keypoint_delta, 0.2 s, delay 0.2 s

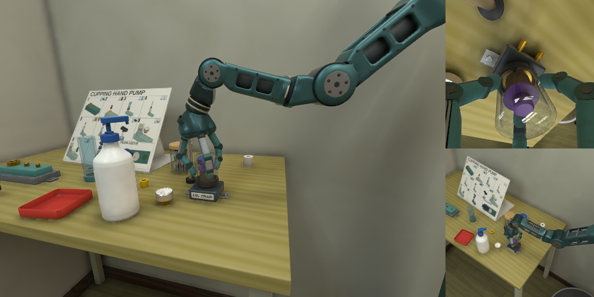R -49 187 520, 17 99 -4, 96 -17 -22, 55, tips 0 -35 152, 32 18 152, -31 18 152. Base. Camera 261, 0 24 97, 100 2 0

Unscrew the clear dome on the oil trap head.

R500495501498502500506499497t500498500i502501500m498502500 B500500500
